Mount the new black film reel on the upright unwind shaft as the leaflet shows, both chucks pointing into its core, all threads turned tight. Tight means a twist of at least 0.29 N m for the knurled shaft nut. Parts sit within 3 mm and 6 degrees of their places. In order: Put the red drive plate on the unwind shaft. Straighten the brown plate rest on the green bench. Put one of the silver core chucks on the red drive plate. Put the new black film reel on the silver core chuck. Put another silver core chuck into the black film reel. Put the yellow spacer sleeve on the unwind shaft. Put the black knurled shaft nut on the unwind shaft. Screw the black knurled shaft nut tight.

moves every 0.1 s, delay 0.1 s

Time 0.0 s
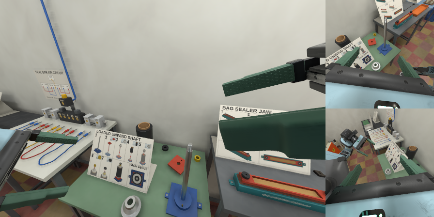C524 R517512280420542542545497589110e607542288 L448553294571553546539525411110e363581244 E500524

hold
R507502504500501499500 L499497503500498500500
R517505509499502498500 L498492507500495500500
R530507516498504497500 L496487511500491500500
R541510522497508495500 L495482515500488500500
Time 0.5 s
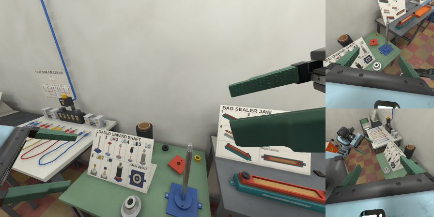C524 R522514283422544544547497588110e610544286 L448551296568553550544524414110e362578245 E500524

R548512525496511495500 L494479518500486500500
R550512525496513496500 L493479518500485500500
R550512525496515496500 L494480517500486500500
R551512524496516496500 L494480517500487500500
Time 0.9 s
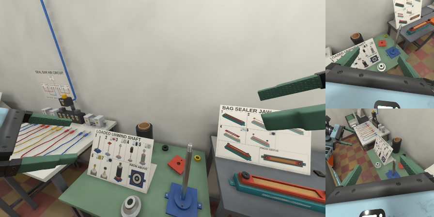C524 R543519294433552553562498579110e622551276 L445543304556554563561524425110e361568250 E500524

R552512523496516497500 L494484514500489500500
R552512522497516498500 L496488510501492500500
R551511519498516499500e518512470 L498493505501496500500
R549510517498515499500 L499497502500498500500
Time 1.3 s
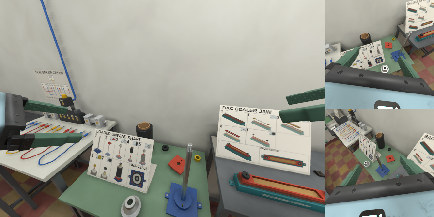C524 R565524304449557565578499562110e633556262 L443536309547553571571525434110e364562257 E500524

R541508514499511500500
R530506509501507501500 L500500500
R517504505501504500500
hold
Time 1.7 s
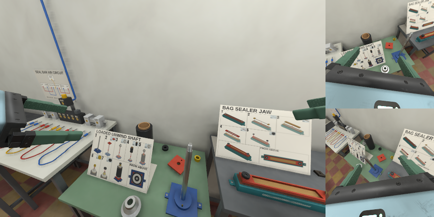C524 R582527309459557571587500550110e639561250 L443536309546553571572524435110e364561258 E500524

hold
R500500500
hold
hold
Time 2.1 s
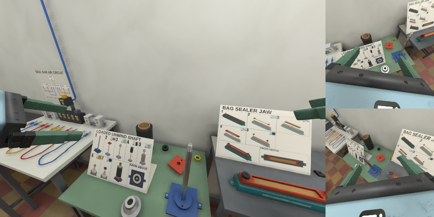C524 R582527309460557571587499549110e640561249 L443536309546553571572524435110e364561258 E500524

B501498497
B503494490
B506489480
R502501501 B508483469
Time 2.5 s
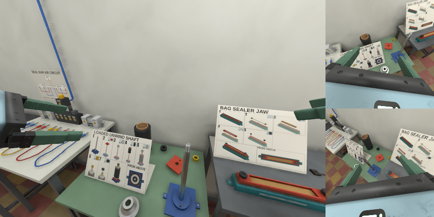C524 R582527309460558571587499549110e639561250 L443536309546553571572524435110e364561257 E500524

B510478460
B512473453
B514470446
B515467441
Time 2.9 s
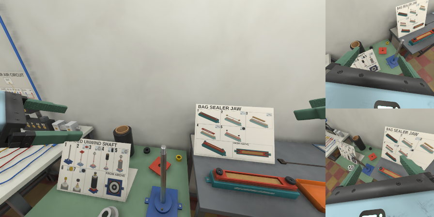C524 R582527309460557571587499549110e637561251 L443536309546553571572524435110e362561255 E500524

B516465437
B517463435
B517463435
B516464437
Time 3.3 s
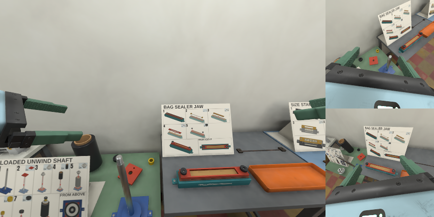C524 R582527309460557571587499549110e637561252 L443536309546553571572524435110e361561254 E500524

B515467440
B513469444
B512472450
B511477459
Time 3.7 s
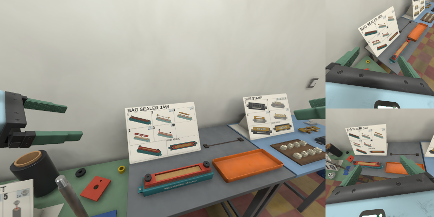C524 R582527309460557571587500550110e637561251 L443536309546553571572524435110e362561255 E500524

B509482467
B506487477
R498499499500500500500 B504493487
hold
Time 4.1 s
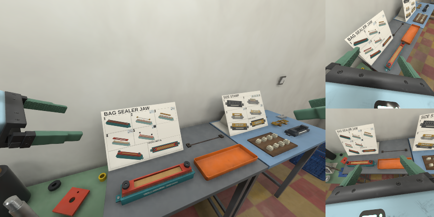C524 R582527309460557571587500550110e639561250 L443536309546554571572525435110e363561257 E500524

hold
B500500500
E513503
E539510
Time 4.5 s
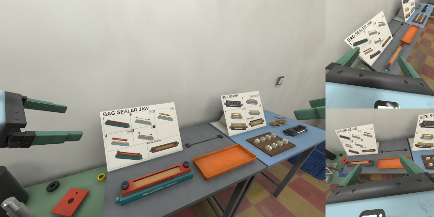C524 R583527309460557571587500549110e640561249 L443536310546553571572524435110e365561259 E500524

E572520
E604528
E625534
E633536
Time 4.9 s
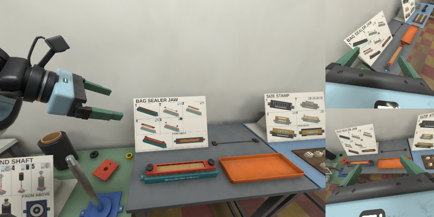C529 R604525279484557580598500519110e639559204 L472534324566553552547524415110e381559300 E519529

E626534
E605528
E572519
hold
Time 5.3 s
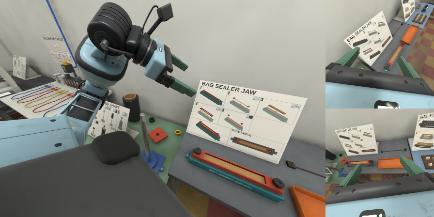C537 R616522221527557577594500467110e608556138 L524531326584553512498525403110e434556351 E549538

hold
hold
hold
hold
hold
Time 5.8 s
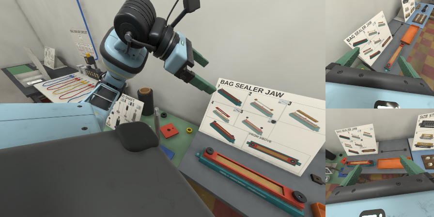C539 R614522211534557575591500459110e599556129 L532530323584553504490525404110e445556357 E554539

hold
L497507509500499503500
L494516520501497505500
L491525531501494507500
L489532538501491509500
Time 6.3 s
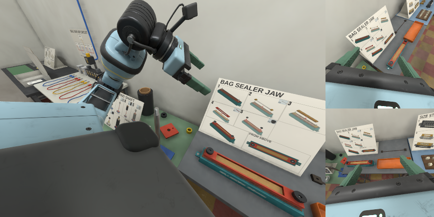C539 R614522211534557575591500459110e599556129 L531535329581558507491525403110e441557356 E554539

L488536540501488510500
L488537538500485510500
L488536534499484509500
L489535532498484509500
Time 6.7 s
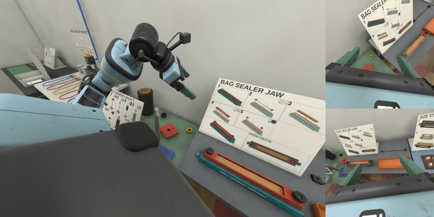C539 R614522211534557575591500459110e599556129 L526550346569569522507524403110e428557353 E554539

L490534529498484509500
L490533526497484509500
L491531523497483508500
L491530521497483507500
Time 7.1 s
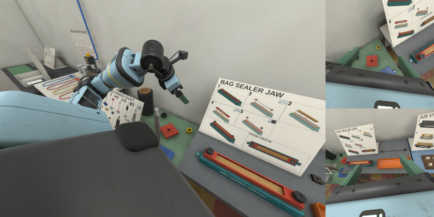C539 R614522211534557575591500459110e599556129 L521565359553578534527522406110e424557352 E554539

L492529520496484506500
L492529519495483506500
L492530517495483506500
L493529515495483506500
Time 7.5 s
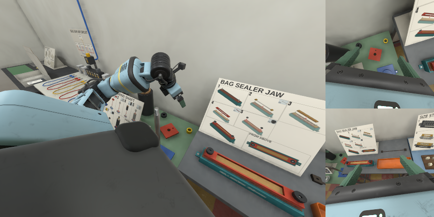C539 R614522211534557575591500459110e600556129 L518578367536585540548520415110e427561352 E554539

L493528514495483505500
L493527514494483504500
L494527513494484504500
L494528511494484503500
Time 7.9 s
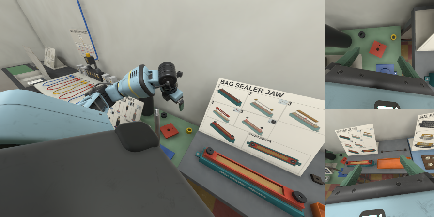C539 R614522211534557575591500459110e599556129 L515591374519590539567517428110e431566352 E554539

L494528510494483502500
L494527510494483502500
L495527509494483502500
L496527509494483502500
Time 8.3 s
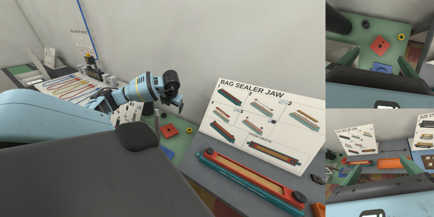C539 R614522211534557575591500459110e599556129 L513603378507594533583513446110e434571352 E554539

L496527508494483501500
L496526507495483500500
L496526506495483500500
L497527505494483499500
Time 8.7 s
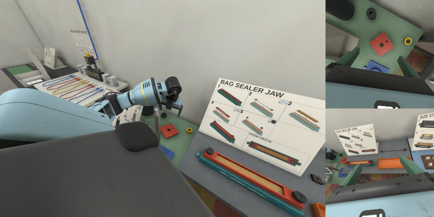C539 R614522211534557575591500459110e599556129 L511615382498597525594510468110e438576351 E554539

L498527505494483499500
L498527505495483499500
L498527504496483498500
L498527504496482498500
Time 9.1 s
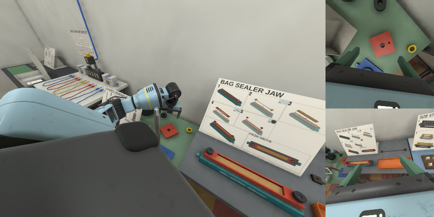C539 R614522211534557575591500459110e599556129 L510626384494599515600507493110e441581349 E554539

L498527503495482498500
L499527502496483497500
L499527502496483497500
L500526502497483497500
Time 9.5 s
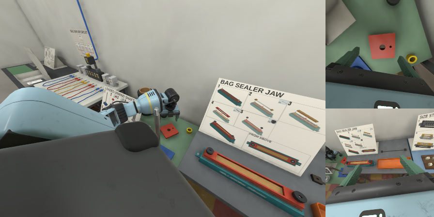C539 R614522211534557575591500459110e599556129 L509639385495600506598504520110e443586347 E554539

L500525501497483497500
L500523500497484497500
L500517500498488497500
L500512500500492498500
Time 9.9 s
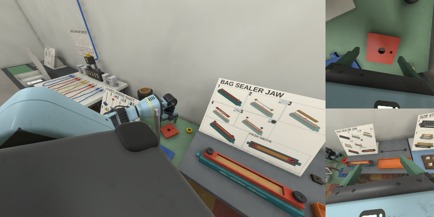C539 R614522211534557575591500459110e599556129 L510649386499600500590501543110e445591345 E554539

hold
L500501500500499500500
hold
hold
L502503499502501503500
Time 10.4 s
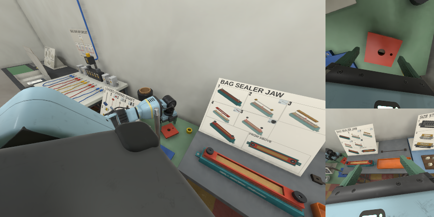C539 R614522211534557575591500459110e599556129 L510651386500600500588500548110e445592344 E554539

L505506499505501506500
L507509499507502509500
L507510499508502510500
L506508499507501508500
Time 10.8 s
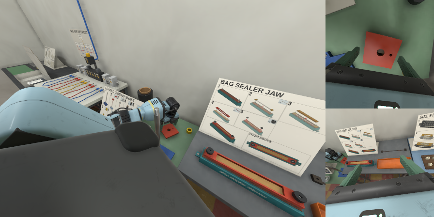C539 R614522211534557575591500459110e599556129 L511654386492599506588504547110e449594343 E554539

L504505499505501506500
L502503500
hold
L500500500
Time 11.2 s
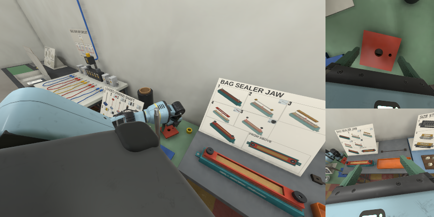C539 R614522211534557575591500459110e599556129 L513656385483598514588509546110e454595343 E554539

hold
hold
L499502500501500500500
L498504500501499499500
L498507500
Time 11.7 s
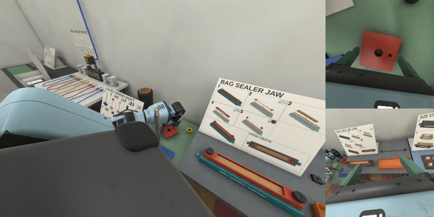C539 R614522211534557575591500459110e599556129 L513657385483597515588508546110e454595343 E554539

L499508500500500500500
L497505497
L493501496
L491500496
